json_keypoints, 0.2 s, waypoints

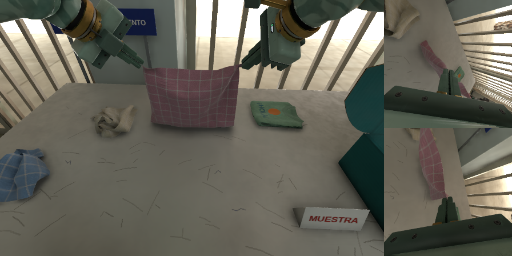R 643 -105 257, 56 34 -76, 81 0 59, 1. L 641 159 256, 55 -40 -73, 42 -62 66, 2. Base. Head 3 42. Camera 220 4 426, 74 4 -67, 5 -100 0
{"right": {"points": [576.6, -146.0, 348.2, 634.8, -105.3, 250.9, 652.1, -105.4, 263.6]}, "left": {"points": [575.2, 207.7, 343.6, 646.0, 152.4, 263.3, 636.9, 165.8, 249.0]}, "base": [0.0, 0.0, 0.000], "head": [0.052, 0.734]}

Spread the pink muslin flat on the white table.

{"right": {"points": [529.5, -147.5, 303.1, 579.4, -104.9, 202.1, 596.8, -105.0, 212.7]}, "left": {"points": [523.4, 210.3, 296.1, 589.8, 153.8, 212.9, 581.7, 166.8, 200.1]}, "base": [-0.1, -0.2, 0.000]}
